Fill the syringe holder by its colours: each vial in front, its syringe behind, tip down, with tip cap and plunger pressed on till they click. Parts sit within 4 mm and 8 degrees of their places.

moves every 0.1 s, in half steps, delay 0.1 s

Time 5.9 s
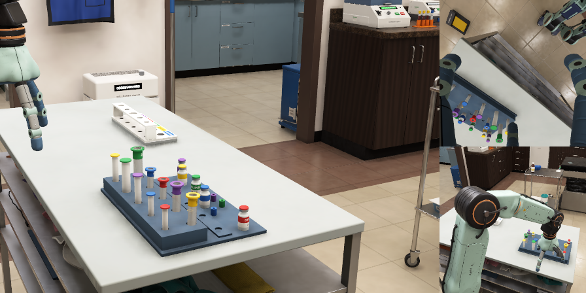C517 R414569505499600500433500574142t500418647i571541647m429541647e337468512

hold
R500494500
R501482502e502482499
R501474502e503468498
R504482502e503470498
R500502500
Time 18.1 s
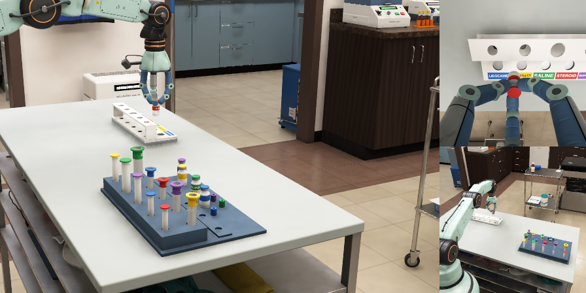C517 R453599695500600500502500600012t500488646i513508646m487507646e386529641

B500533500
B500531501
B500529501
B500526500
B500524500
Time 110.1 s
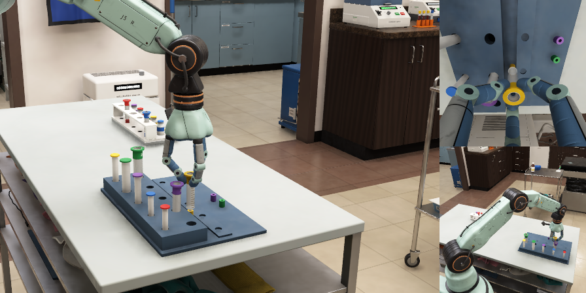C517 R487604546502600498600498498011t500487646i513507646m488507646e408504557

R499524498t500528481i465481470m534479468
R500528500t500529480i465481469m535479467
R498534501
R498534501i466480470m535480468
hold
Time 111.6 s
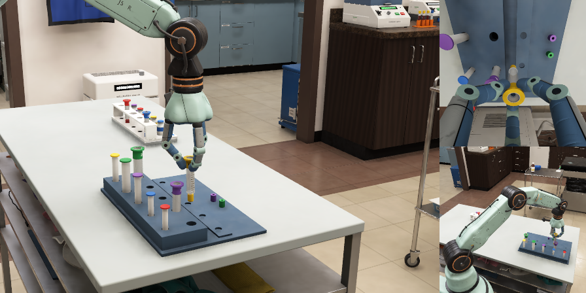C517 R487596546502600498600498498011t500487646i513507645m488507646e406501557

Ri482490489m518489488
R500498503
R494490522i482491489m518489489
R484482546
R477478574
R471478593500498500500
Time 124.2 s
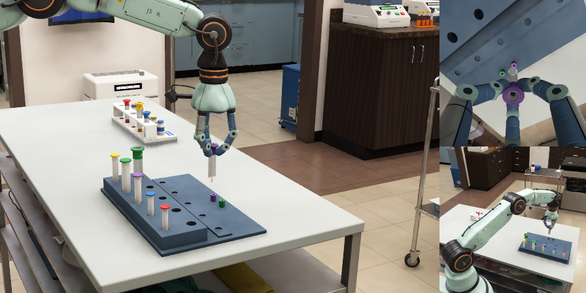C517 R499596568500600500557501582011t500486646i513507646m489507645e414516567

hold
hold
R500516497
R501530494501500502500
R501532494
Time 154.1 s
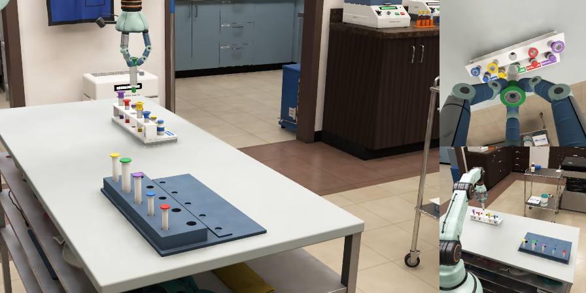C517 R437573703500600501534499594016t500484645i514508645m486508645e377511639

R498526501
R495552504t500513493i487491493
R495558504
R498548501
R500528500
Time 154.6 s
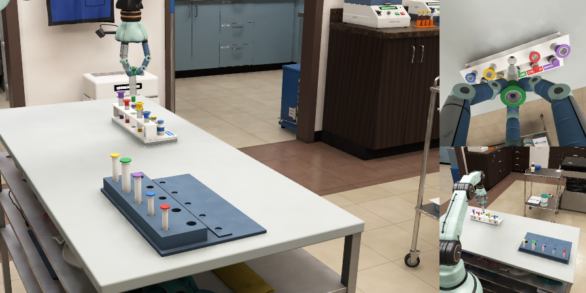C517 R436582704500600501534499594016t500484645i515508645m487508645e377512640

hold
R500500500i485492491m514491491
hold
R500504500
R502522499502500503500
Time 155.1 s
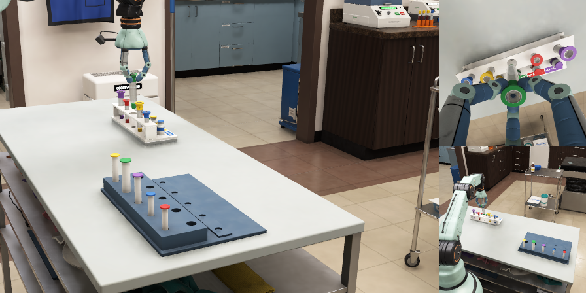C517 R436585704500600501534499594016t500484645i514508645m487508645e377512640

R502542499503500508500
R502550499
R500544500
R499526498
hold
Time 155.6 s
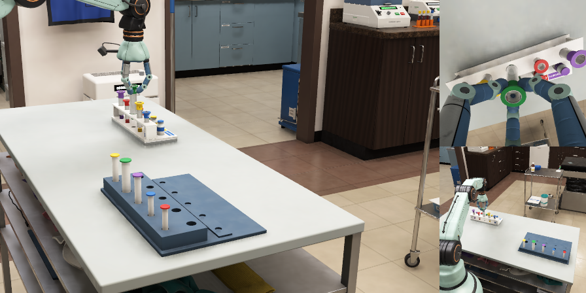C517 R436595704496600502534499594016t500484645i514508645m487508645e379516640

hold
hold
R501512502
R500526500
R500526500
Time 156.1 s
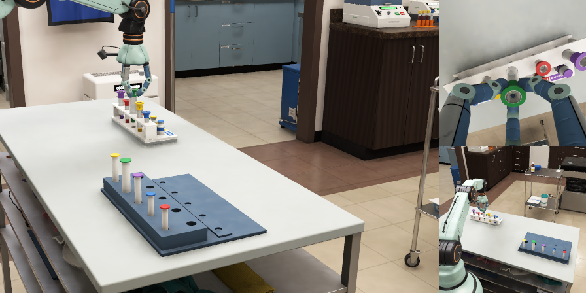C517 R436597704496600503534499594016t500484645i514508645m487508645e380517641

R500520500
hold
R500504500
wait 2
Rt500507497i492496496m507495496
Rt500499500i499500500m501500500
Rt500498500i502501500m498501500
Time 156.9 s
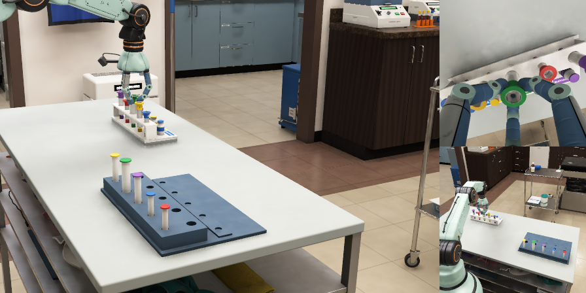C517 R436601704497600503534499594017t500484645i515509645m486509645e380519641

Rt500496500i503502500m497502500
Rt500492500i508504500m493504500
Rt500491501i508504501m492505501
Rm494503501
hold
Rm498501501
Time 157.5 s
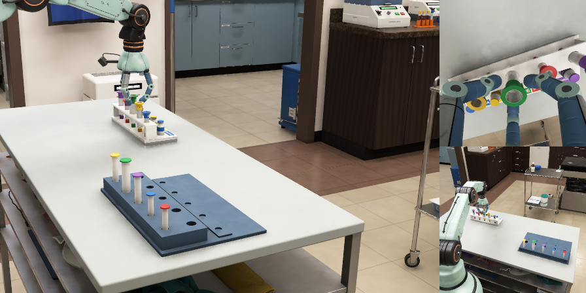C517 R436602704496600503534499594036t500474646i523513646m478513646e380519641

hold
Rt500499500
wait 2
R500474500t500504500i496498500m504497500
R501448494
R504430475t500504500i496498500m504497500
R509426451t500500501i499500500m501499500
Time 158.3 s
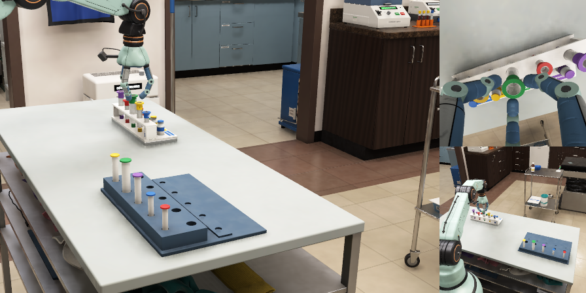C517 R436596703497600503534499594033t500475646i521512646m479512647e379516640

R516444424500498500500t500504499i494497498m506497498
R519472404500496500500t500502500i499499500m501500500
R520492396t500505498i494496497m507496497
R520502396497498500500t500499501i501501501m499501501
R520506396497498500500t500499501
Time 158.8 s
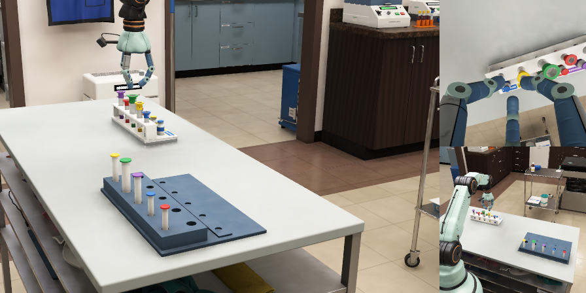C517 R440584682497600503532498595024t500479646i517510645m483510645e378498627

R522506395499498498500
R522506395499498498500
R520506396497496500500
R521506393
R520506396
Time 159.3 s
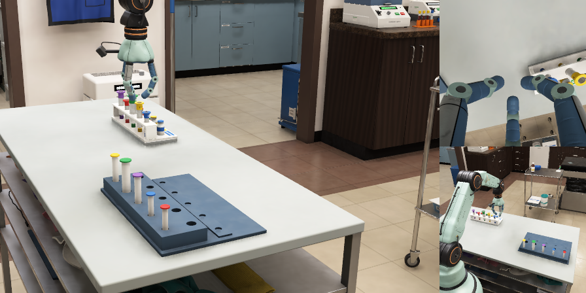C517 R446586653498600502530499595027t500478647i518511646m482511647e378488612

R522506395499498498500
R520506396499496498500
R520506396
R519508394497498500500
R520508396497498500500
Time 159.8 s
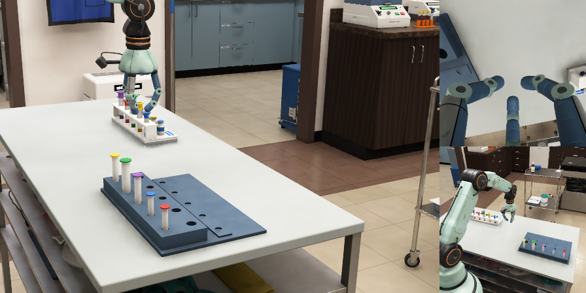C517 R451588624498600502528498596027t500478647i518511646m482511647e380484600

R520506396
R522506395499498498500
R522506395499496498500
R520508396
R519508394497498500500
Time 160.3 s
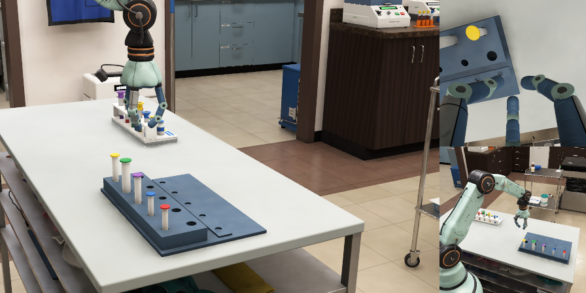C517 R457590595499600502525499597027t500478647i518511646m482511647e383484588

R519508394497498500500
R520506396
R522506395499498498500
R521508393499496498500
R520508396497496500500
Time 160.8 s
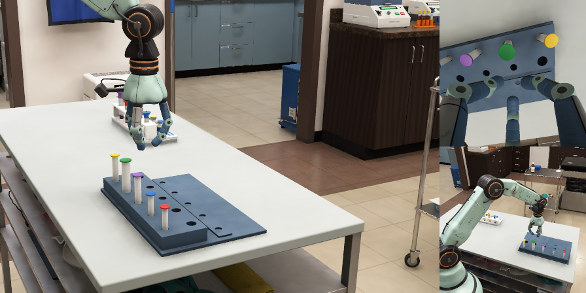C517 R462592565499600501523499597027t500478647i518511646m482511647e387488575

R520510396
R518516400499498498500
R517524408
R513530436
R507532465
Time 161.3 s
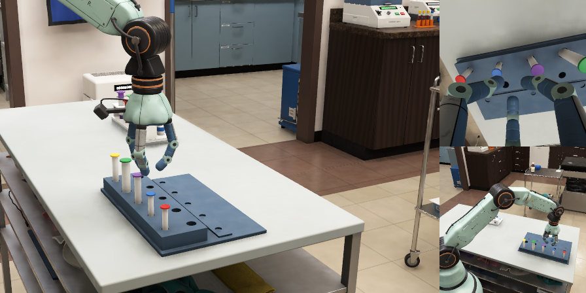C517 R467596537499600501521499598027t500478647i518511646m482511647e393497561

R502522486
hold
hold
hold
R501516502
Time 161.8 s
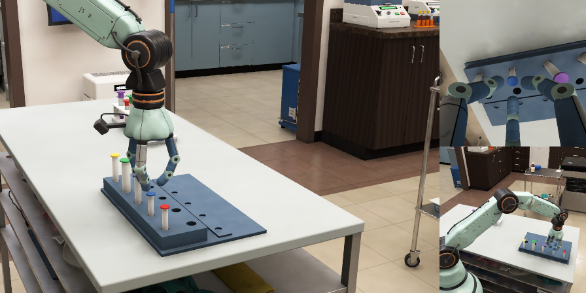C517 R468600533500600500521500598027t500478647i518511646m482511647e394501558

R502532499499500498500
R502538499
R500532500t500506500i495497500m505497500
R498520501t500504499i499499499m502499499
R498508501t500505498i494496497m506496497
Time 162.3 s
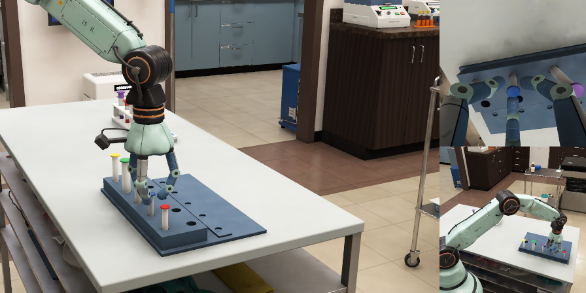C517 R468608532500600500521500598022t500481647i516510647m484510647e396504558

R500502500t500505500i496498500m504497500
Rt500503501i498499501m502499501
Rt500503501i499499502m502499502
Rt500504500i497498500m503498500
Rt500502500i498499500m502499500
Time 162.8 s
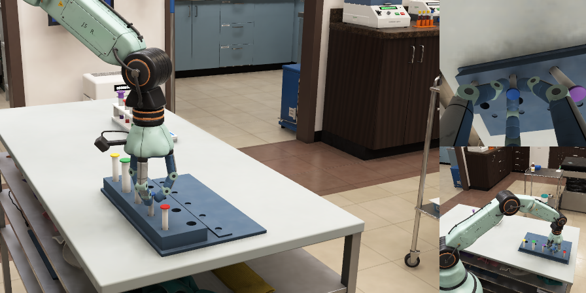C517 R468609532500600500521500598012t500487647i513507647m488507647e397504558

Rt500504498i495497497m505497497
Rt500506496i492495495m509495495
Rt500508496i489494494m511494494
R500496500
R500474500i490495495
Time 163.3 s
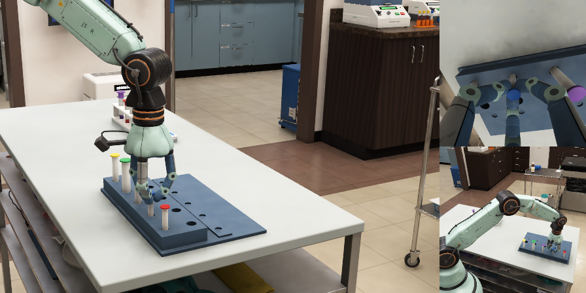C517 R468608533500600500521500598006t500490645i510506646m490506646e396504558

R500448503
R497422510
R497408522498498501500
R494418549
R490438577500496500500
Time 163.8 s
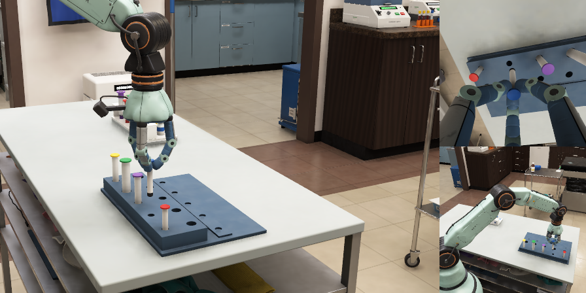C517 R468590536500600499520501598006t500490646i510506646m490506646e392496560

R488466595500494500500
R487488604501494502500
R487498607501494502500
R485500608501494502500
R485500608501494502500
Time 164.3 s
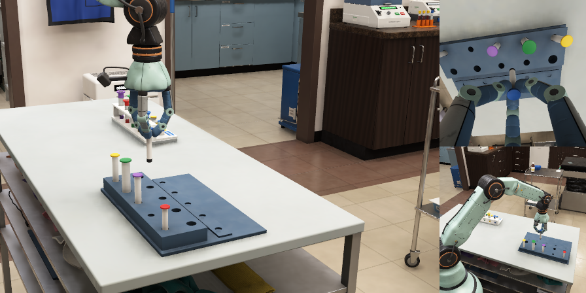C517 R464584563500600499515501599006t500490646i510506646m490506646e386487573

R485500608502494499500
R487502607502494499500
R487500607501494502500
R484502606501494502500
R485502608503494500500
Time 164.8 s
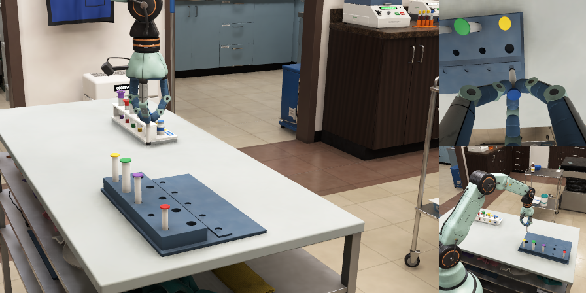C517 R460584593500600499509501600006t500490646i510506646m490506646e383484586

R485500608503494500500
R487500607500494500500
R485502608500494500500
R485502608503494500500
R487500607503494500500
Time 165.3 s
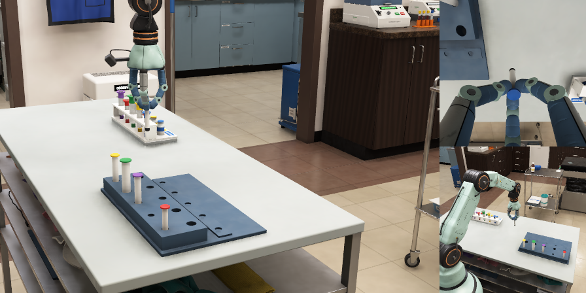C517 R456584623500600499503501600006t500490646i510506646m490506646e381485599

R487500607500494500500
R485502605500494500500
R483502609503494500500
R484502606503494500500
R485500605500494500500
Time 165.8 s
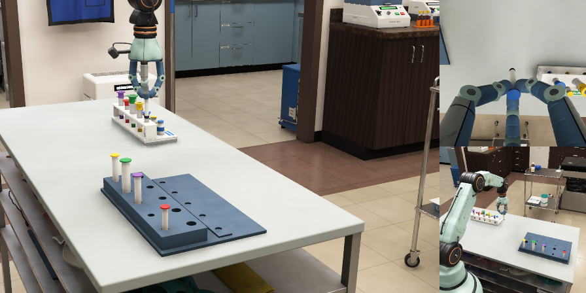C517 R452584653500600500498500600006t500490646i510506646m490506646e381491612

R485500605500494500500
R488502598503494500500
R489502580
R492500553502498499500
R496500525
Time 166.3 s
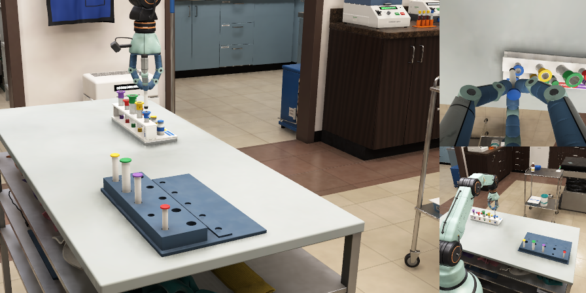C517 R449585678500600500493500600006t500490646i510506646m490506646e382502626

hold
hold
hold
hold
R502512499503500500500
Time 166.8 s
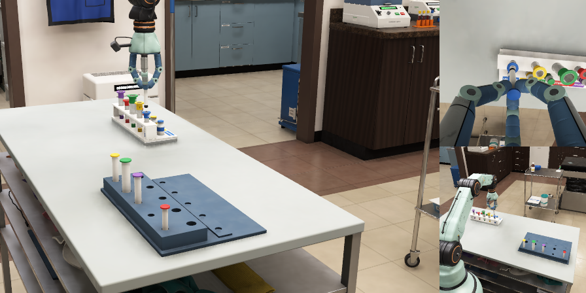C517 R449585680500600500493500600006t500490646i510506646m490506646e382503628

R503524498506500501500
R502532499504500502500
R500536500
R500542500
R500546500
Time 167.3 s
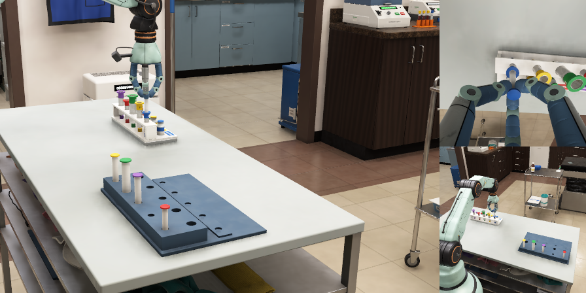C517 R449592680499600503493497600006t500490646i510506646m490506646e383505627

R500544500
R500536500
R500520500
hold
hold
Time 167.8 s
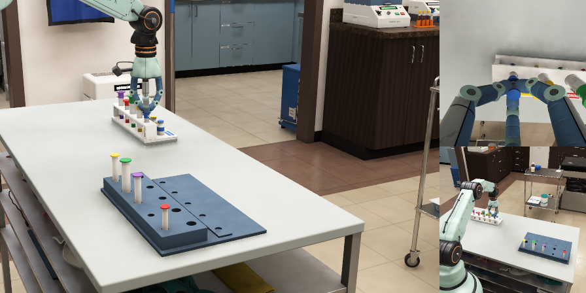C517 R449601680499600503493497600006t500490646i510506646m490506646e385509629

Rt500505498i493496496m507496496
Rt500502499i497499499m503499499
Rt500499500i501501500m499501500
Rt500497500i503502500m497502500
Rt500495500i504502500m496502500
Rt500492500i506503500m494503500
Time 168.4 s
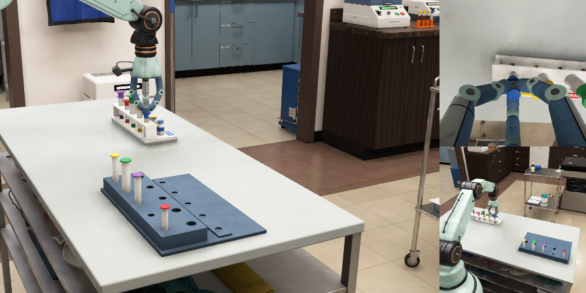C517 R449601680499600503493497600010t500488646i512507646m489507646e385509629

Ri504502500
hold
R500498500i501501501
R498484501
R498468501497500500500t500504501i497498501m504498501
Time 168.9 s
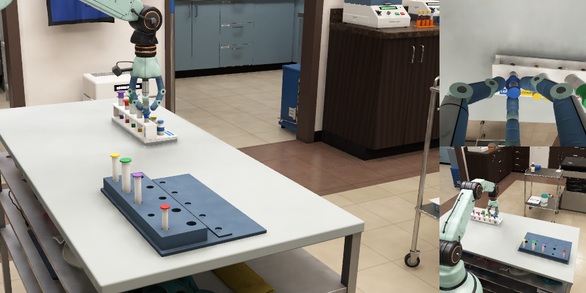C517 R449601680499600503493497600023t500480646i517510646m483510646e385509629

R498470501494500499500i496497500
R498482501t500504500i495497499m504498500
R500492500t500505500i495497500m505497500
R502498499t500505500i495498500m505497500
R500502500t500505500i495498500m505497500
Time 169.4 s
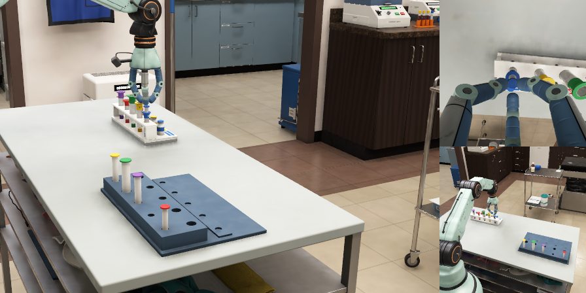C517 R449595680500600500493500600013t500485647i513507647m487507647e384507629

R500504500t500505500i495497500m506497500
R500506500t500505500i495497500m506497500
R500508500t500505500i495497500m505497499
R500516500t500503498i496497497m505497497
R500522500t500505497i493496496m508495496
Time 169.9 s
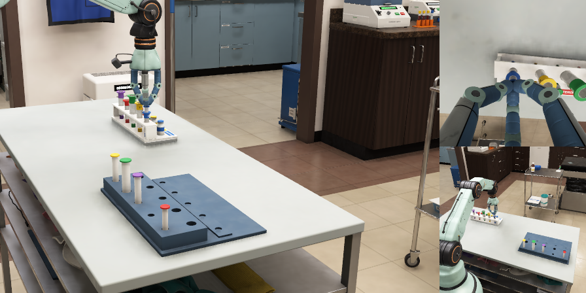C517 R449596680500600500493500600000t500492648i507504648m493504648e384507629

R500530500t500506497
R500536500t500506498
R499536498
R499534498497500502500t500508497i491496496m509496496
R500520500t500508496
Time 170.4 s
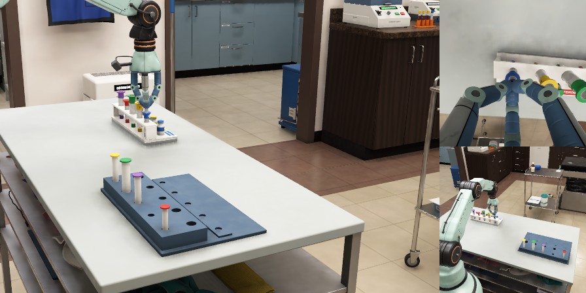C517 R449598680501600501493499600000t500492647i507502646m495502647e384508629

R500504500
R500490500
R500478500i490495495m509495495
R500476500t500503497i495498496m504497496
R500484500t500494499i505503498m495503498
